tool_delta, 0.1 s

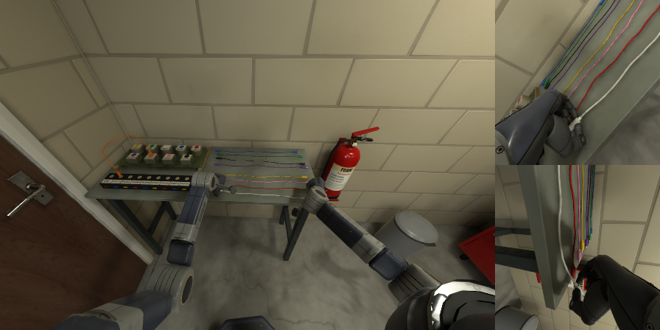R 343 604 489, 74 65 20, -24 -3 97, 1, tips 17 34 106, 19 57 108, 7 44 65, -10 41 58, -21 40 52. L -136 629 519, -13 99 7, -27 4 -96, 2, tips 17 -34 106, 18 -59 108, 6 -43 74, -10 -40 66, -21 -39 60. Base. Camera 625, 0 66 75, 100 0 0

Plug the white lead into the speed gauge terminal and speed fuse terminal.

R500500500500500500499t501502499i500497498m500500500r500500500l500500500 L501501502500497500498t500500500i500504500m500500500r500500499l500500499 B500500500
